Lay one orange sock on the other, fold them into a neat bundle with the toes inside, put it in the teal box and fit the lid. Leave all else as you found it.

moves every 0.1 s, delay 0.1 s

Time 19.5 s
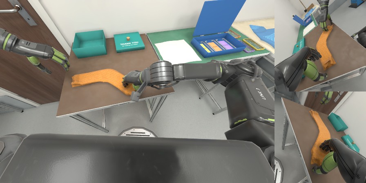C559 R491599313497600503423496563074t515502625i521591625m504592625r488592622l473592608e588562306 L405578326501600500405501470059t515490625i521416625m504416625r488416622l473413610e364548252

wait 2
R501503499
hold
Rm500499501
hold
R501502499t501501499i500497500m500497500r500498500l500499500
R500502500
R499502501t500503500i500495500m500495500r500495500l500497501
R499501501t500503500i500499500m500499500r500495500l499499500
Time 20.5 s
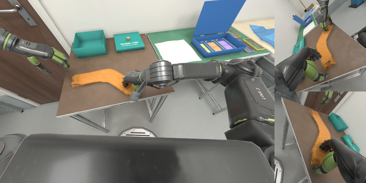C559 R491599313497600503423496563073t515502624i521589625m504590625r488590622l473589609e587562306 L405577326501600500405501470059t515490625i521416625m504416625r488416622l473413610e364548252

R499501501t500508501i500497500m500499500r500494500l499498500
R498502502t501516500i500494500m500497500l499499499
R498502502t501518500i500492500m500496500l499500499
R498502502t502524498i500489499m500494499r500498500l499501498
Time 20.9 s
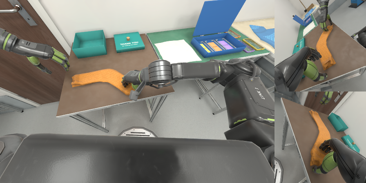C559 R490599314497600503423496563066t515505624i521586625m504587625r488584622l473583611e587562306 L405577326501600500405501470059t515490625i521416625m504416625r488416622l473413610e364548252

R498502502t501520497i500489499m500492499r500494500l499498498
R498502502t501518496i500488498m500490499r500491500l500494498
R499501501t501512497i500488499m500490500r500490500l500492499
R499501501t500506499m500492500r500492500l500492500
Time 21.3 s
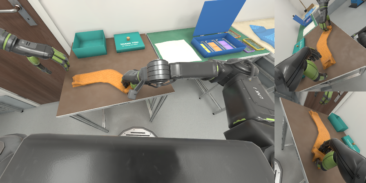C559 R489600314497600503423495563030t516530622i521573624m504578624r488578622l473579609e586562306 L405578326501600500405501470059t515490625i521416625m504416625r488416622l473413610e365548252

R499502501m500494500r500493500l500493500
R499502501t499498501r500494500l500494500
R499502501t499497502m500497501r500495500l500495500
R499503502t499495502i500500501r500496500l500496500
